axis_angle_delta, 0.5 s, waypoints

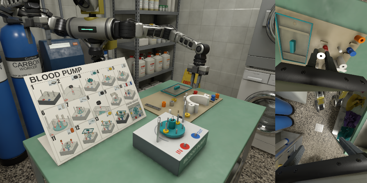R 295 -172 314, 0 0 -100, 0 100 0, 110. L 16 629 72, 12 -6 -99, 45 89 0, 23. Base. Camera 1026 580 440, -88 -26 -40, -29 96 1

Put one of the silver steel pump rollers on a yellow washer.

right position: 0.0 0.0 0.0
left position: 17.4 -6.3 3.5; rotation: -0.99 0.08 -0.14 0.2; gripper: 0.0
base: 0.0 0.0 0.0
